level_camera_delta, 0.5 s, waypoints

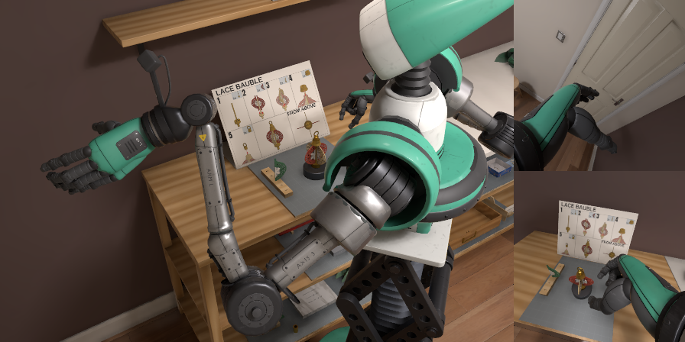R 239 838 1357, -47 86 -18, -38 -1 92, 26, tips 15 19 124, 15 75 125, 7 44 74, -10 40 66, -21 39 59. L -328 434 664, -83 31 46, 45 -10 89, 96, tips 15 12 123, 21 -106 124, 4 -106 125, -13 -107 122, -28 -104 102. Base. Camera 1875, -4 60 80, 100 6 0

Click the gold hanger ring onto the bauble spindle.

done
